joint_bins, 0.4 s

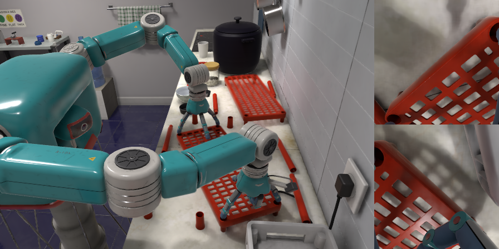R joints 84 31 -78 53 -89 83 20, 601 -175 59, 0 0 -100, -95 -31 0, 126, tips 0 -79 120, -17 0 79, 0 78 121, -98 0 107. L joints 95 56 -101 100 -80 65 77, 473 223 61, 0 -1 -100, 95 31 0, 126, tips 0 78 121, 97 0 107, 0 -78 121, -101 0 104. Torso joints 415. Base. Camera 472 -683 637, -4 85 -53, 100 1 -6

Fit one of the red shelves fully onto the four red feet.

125 126 127 127 127 125 128 255 128 130 129 128 128 128 128 128 128 128 128 128 125 126 126 128 123 125 130 255 128 128 128 128 128 128 128 128 128 130 128 130 128 128 128 128
